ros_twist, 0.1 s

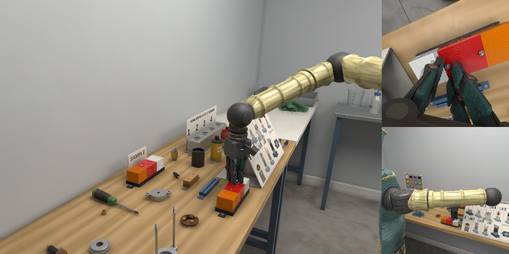R 599 -296 937, 0 0 -100, 61 79 0, 17. Camera 284 647 1435, 45 -84 -31, -88 -48 3

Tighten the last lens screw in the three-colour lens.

twist: {linear: {x: 0.009, y: 0.025, z: 0.004}, angular: {x: 0.00, y: 0.02, z: 1.93}}
gripper: {position: 0.017}
